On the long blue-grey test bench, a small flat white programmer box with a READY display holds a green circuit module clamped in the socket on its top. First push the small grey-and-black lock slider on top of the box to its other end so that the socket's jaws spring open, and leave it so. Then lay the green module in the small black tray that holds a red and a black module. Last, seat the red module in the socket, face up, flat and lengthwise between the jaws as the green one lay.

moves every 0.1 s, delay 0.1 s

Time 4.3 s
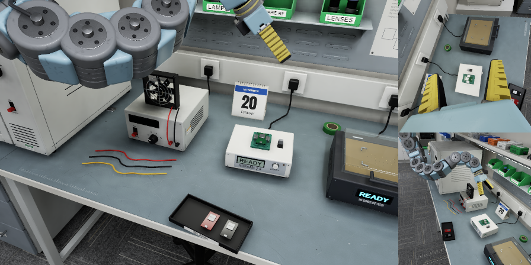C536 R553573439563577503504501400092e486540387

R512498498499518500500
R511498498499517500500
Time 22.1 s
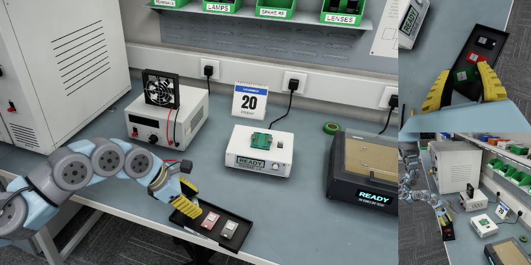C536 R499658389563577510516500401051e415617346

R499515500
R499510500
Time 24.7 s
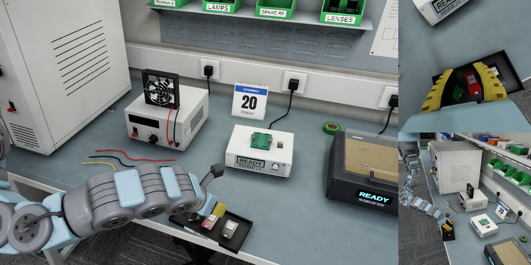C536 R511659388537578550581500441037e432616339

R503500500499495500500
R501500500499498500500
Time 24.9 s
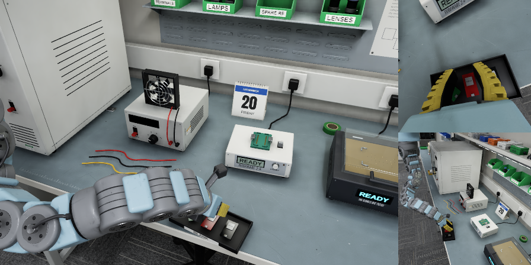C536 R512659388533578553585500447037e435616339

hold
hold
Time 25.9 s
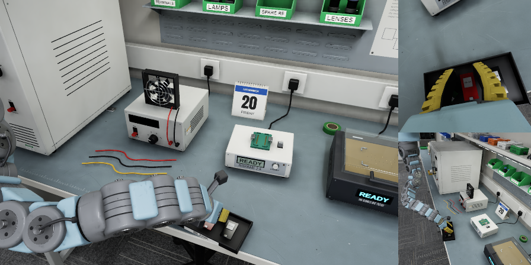C536 R512665388532579553586500449037e436618341

R500500500500500500485
hold
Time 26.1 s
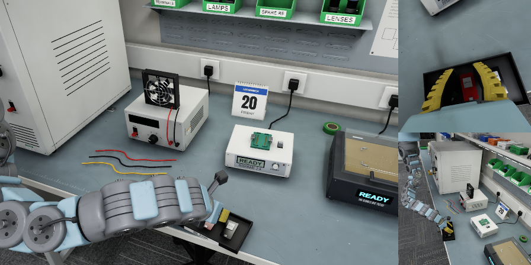C536 R512665388532579553586500449037e436618341

hold
hold
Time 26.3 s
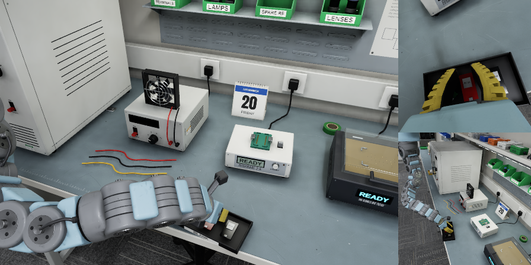C536 R512665388532579553586500449028e436618341

hold
R499500500500500500494
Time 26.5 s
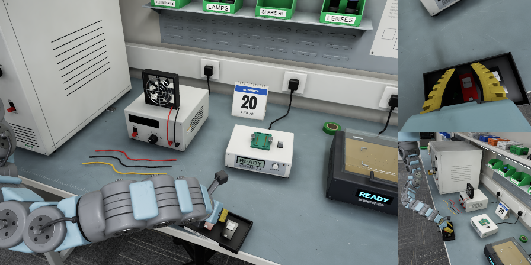C536 R512665388532579553586500449028e436618341

hold
hold
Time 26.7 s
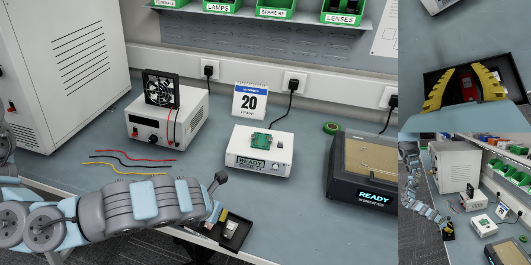C536 R512665388532579553586500449028e435618341

hold
R500493500
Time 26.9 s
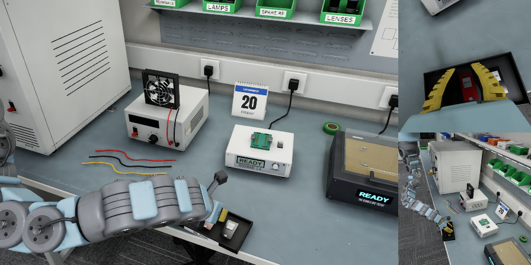C536 R512665388532579553586500449028e435618341

R501485501
R506476508500499500500
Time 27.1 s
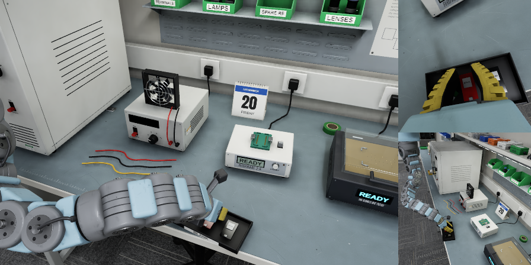C536 R512663388532579553586500448028e435618341

R511470517500498500500
R518471527500497500500
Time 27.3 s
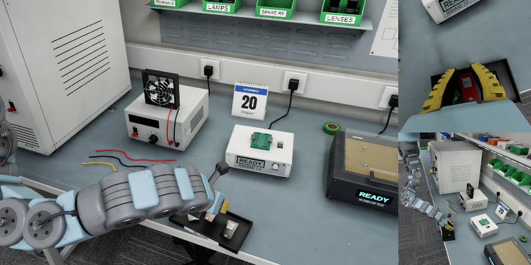C536 R513657390532579553586500449028e437615340

R523475535500496500500
R525476538500496500500
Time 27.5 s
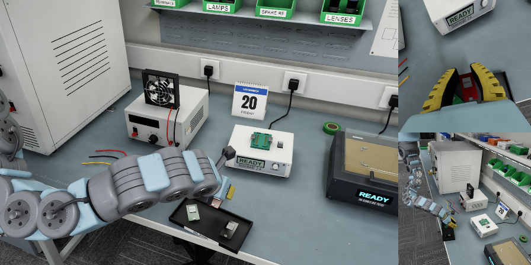C536 R518651397530579554587500451028e443612343

R524478538500496500500
R524478538500496500500
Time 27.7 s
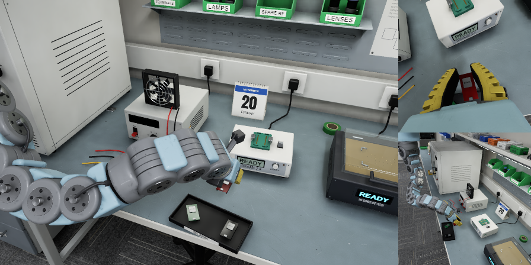C536 R523646405528579555589500455028e451609350

R524481539499496500500
R525486540499496499500
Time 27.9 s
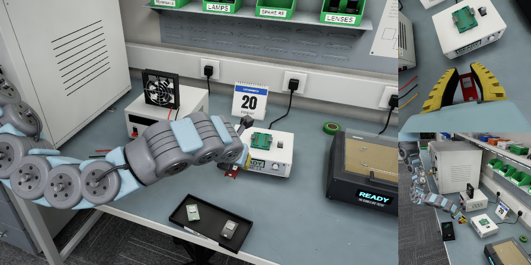C536 R529641414526579556591501458028e458605357

R526491541499497499500
R527494541499497499500
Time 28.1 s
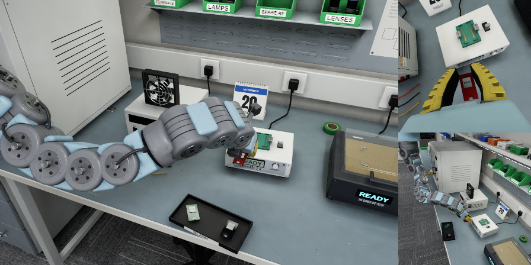C536 R533639421524579557592501460028e465602366

R527498541499496499500
R526499540500497499500
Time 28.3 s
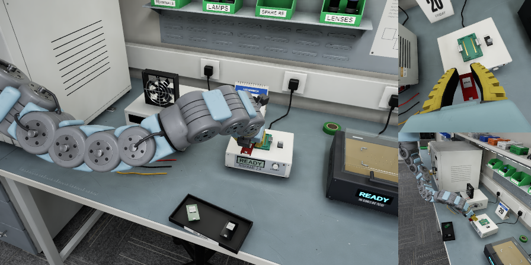C536 R541638433521579558593501464028e472598376

R526499539499498498500e522485545
R523503535498497498500e520484541
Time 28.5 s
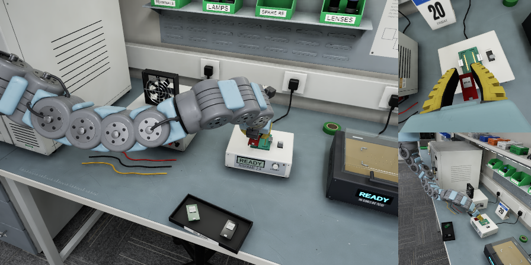C536 R547638442519578559594502467028e478594387

R520504530499497499500e518479535
R513507520e511484525
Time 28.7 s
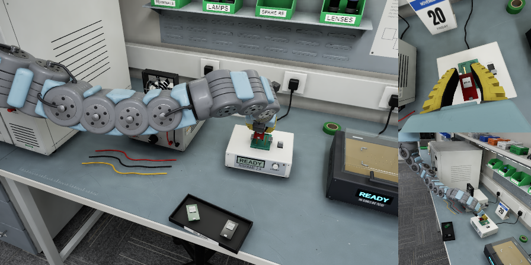C536 R551638450518578560596501471028e483590397

R507510508
R502510501499500499500
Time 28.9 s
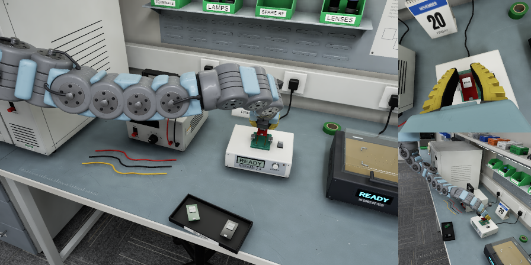C536 R554640454517579559596501471028e486586403

hold
hold
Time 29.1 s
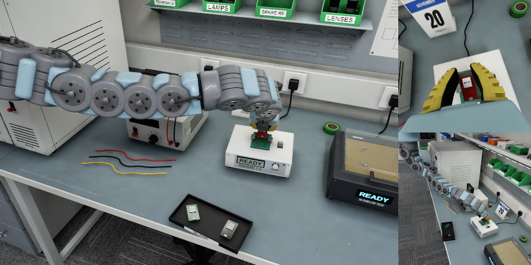C536 R554641454518579559596500471028e487585404

hold
hold
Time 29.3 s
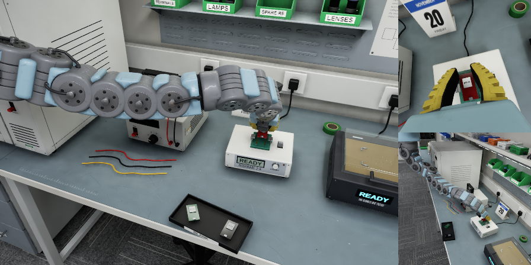C536 R554642454518579559596500471028e487586404

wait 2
R501501499
hold
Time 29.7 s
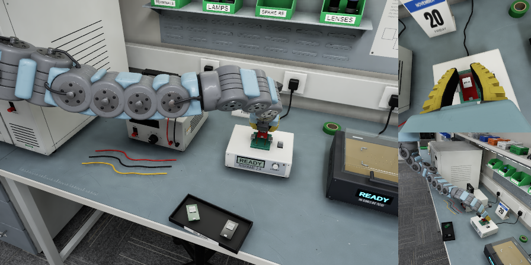C536 R554642454518579559596500471028e487586404

hold
hold
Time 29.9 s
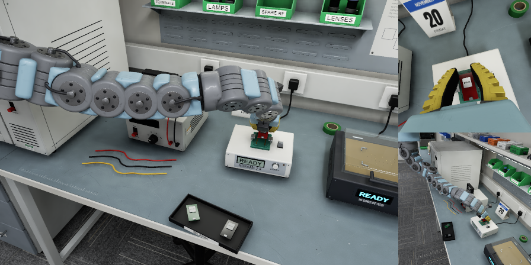C536 R554642454518579559596500471028e487585404

R499503500502501499500
R499506500504501499500
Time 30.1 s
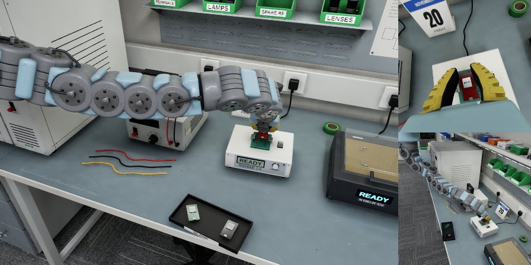C536 R554642454518578559596500471028e487585404

R498508499504500499500
R500506499
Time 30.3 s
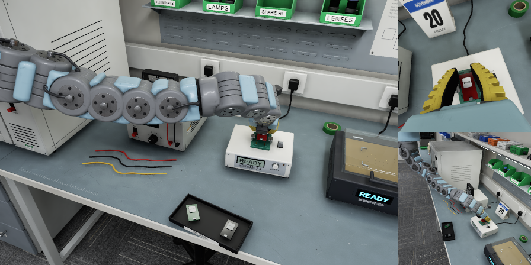C536 R554644454519577562595500470028e486588403

R500506500501501499500
R500505501
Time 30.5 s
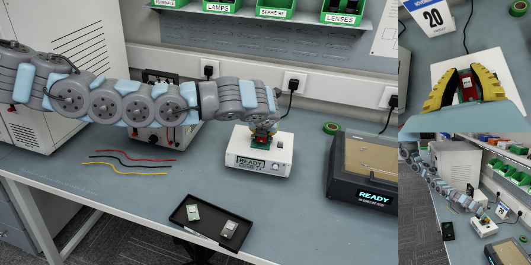C536 R554645453519576562595500470028e486590402

hold
hold
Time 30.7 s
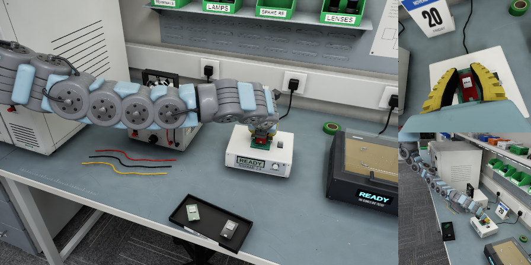C536 R554646454520575563595500470028e485591401

R501501500500500500512
hold
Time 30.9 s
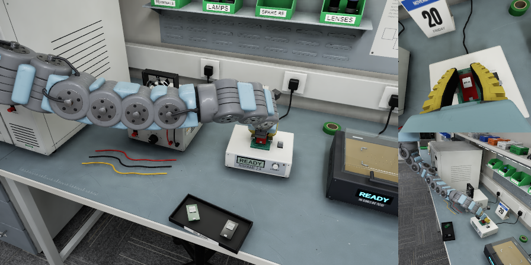C536 R554646454520575563595500470028e485591401

hold
hold
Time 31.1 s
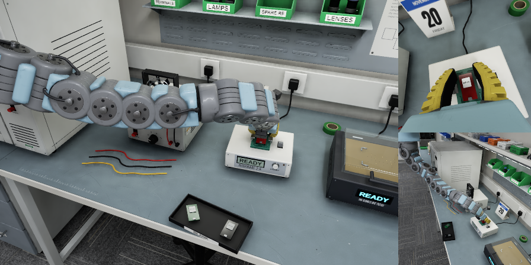C536 R554646453520575563595500470038e485591401

R499499500
R499490500
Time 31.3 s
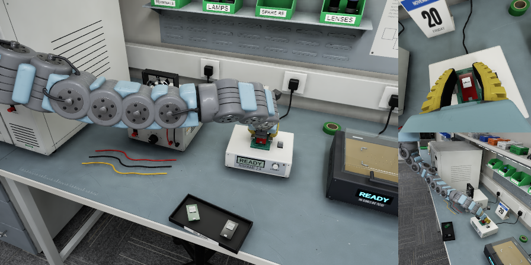C536 R554646453520575563595500470038e485591401

R500479499
R499469493
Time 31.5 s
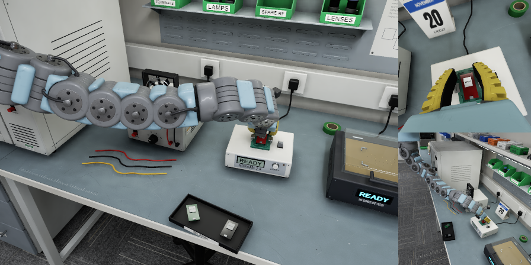C536 R554643453520575562595500470039e485591401

R496467486500499500540
R495475485500499500540
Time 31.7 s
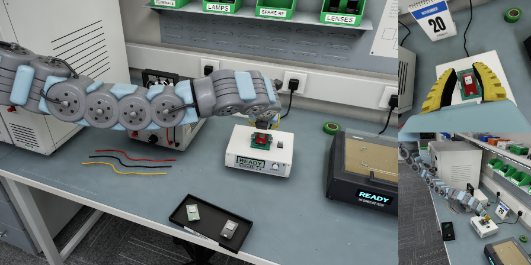C536 R553635451521575562595499469039e484589399

R496485487501500501540
R498493493501500501536
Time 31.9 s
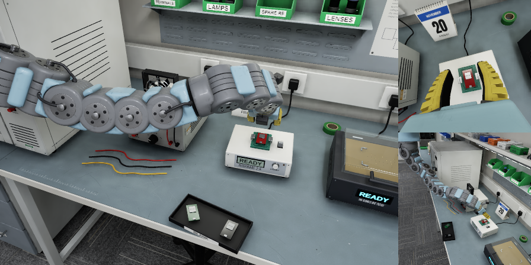C536 R552631448521576562595499470065e483588396

hold
hold
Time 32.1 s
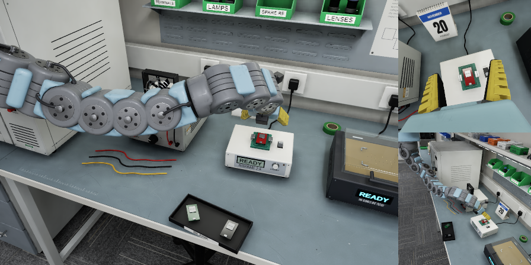C536 R552629447521575563595499469092e483588394

hold
hold
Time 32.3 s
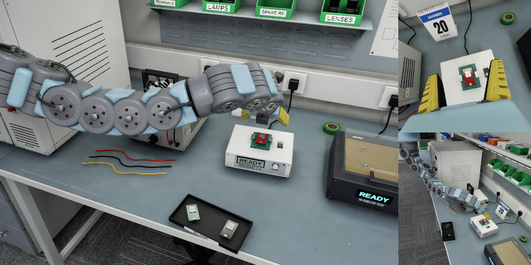C536 R552629447520575563595500470092e483587394

hold
hold
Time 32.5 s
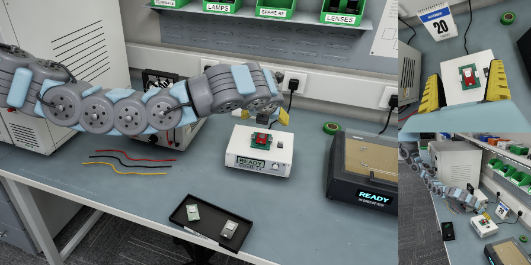C536 R552629447520575563595500470092e483587394

hold
hold
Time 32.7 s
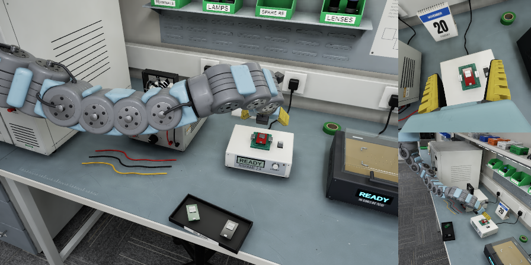C536 R552630447520575563595500470092e483587394

hold
hold
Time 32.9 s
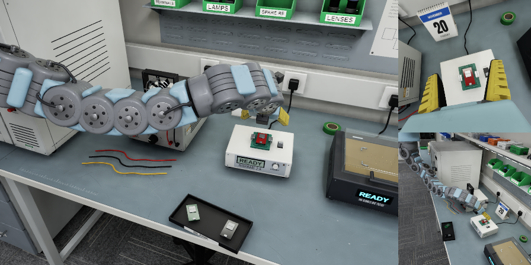C536 R552630447520575563595500470092e483587394

done
